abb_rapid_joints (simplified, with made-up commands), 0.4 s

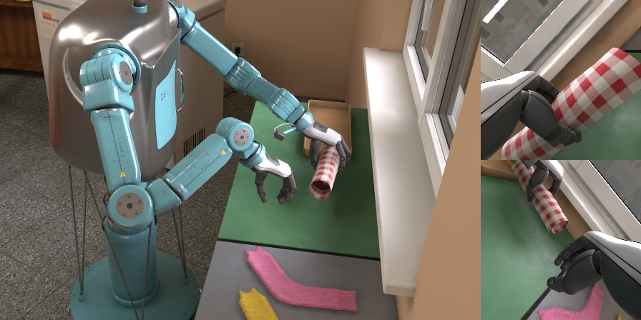R joints 29 42 -25 126 37 -85 25, 463 -216 118, -1 0 -100, 95 31 0, 25, tips 15 27 125, 21 67 125, 4 67 125. L joints 57 8 -63 85 2 -70 58, 608 -10 98, 28 -4 -96, -95 12 -29, 50, tips 15 -4 124, 21 -69 126, 4 -69 126. Torso joints 289. Base. Camera 538 -1365 955, -12 84 -54, 99 16 4
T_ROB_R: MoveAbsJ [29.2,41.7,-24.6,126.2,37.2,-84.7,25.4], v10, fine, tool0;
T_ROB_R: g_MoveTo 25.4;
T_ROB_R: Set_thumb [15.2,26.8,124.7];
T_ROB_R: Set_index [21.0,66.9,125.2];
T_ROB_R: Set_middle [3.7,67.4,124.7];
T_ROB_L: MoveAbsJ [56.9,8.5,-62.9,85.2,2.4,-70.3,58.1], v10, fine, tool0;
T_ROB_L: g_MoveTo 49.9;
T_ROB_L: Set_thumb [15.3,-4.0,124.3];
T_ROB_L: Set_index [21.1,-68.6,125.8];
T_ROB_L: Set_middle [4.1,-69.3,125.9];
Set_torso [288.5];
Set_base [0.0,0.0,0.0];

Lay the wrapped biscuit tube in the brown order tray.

T_ROB_R: MoveAbsJ [29.1,41.7,-24.6,126.2,37.1,-84.7,25.4], v10, fine, tool0;
T_ROB_R: g_MoveTo 26.0;
T_ROB_R: Set_thumb [15.1,26.6,124.7];
T_ROB_R: Set_index [21.3,67.2,125.2];
T_ROB_L: MoveAbsJ [54.0,21.1,-58.6,96.2,7.1,-70.9,55.8], v300, fine, tool0;
T_ROB_L: g_MoveTo 34.9;
T_ROB_L: Set_thumb [15.4,-22.1,124.1];
T_ROB_L: Set_index [21.2,-58.3,123.6];
T_ROB_L: Set_middle [4.3,-63.6,124.1];
Set_base [-0.1,0.1,0.0];
